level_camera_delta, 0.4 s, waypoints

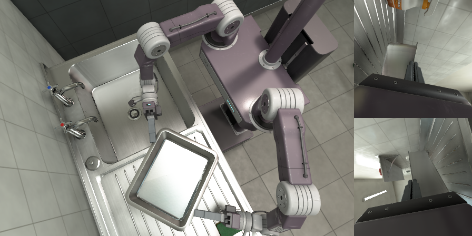R -99 914 177, 12 1 -99, 0 100 1, 2. L 70 914 -96, -99 1 15, -1 -100 0, 2. Camera 1090, 0 96 28, 100 0 0

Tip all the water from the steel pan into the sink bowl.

R475473591504513491498 L440470574504516492498
